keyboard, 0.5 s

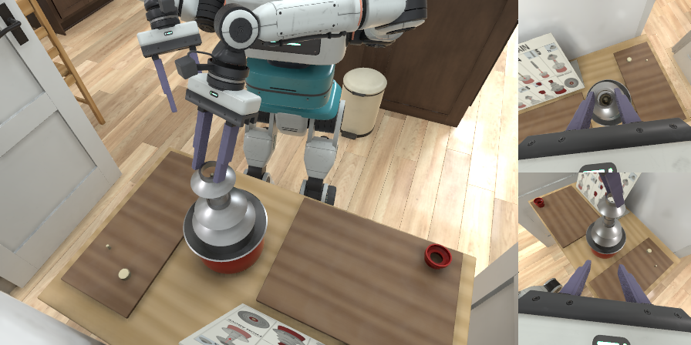R -193 494 608, 19 82 -54, -95 0 -32, 62. L -125 487 401, -29 88 -38, -79 0 61, 45. Base. Camera 1587, -5 78 62, 100 6 0

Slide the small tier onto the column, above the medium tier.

L> a1 f16 x10
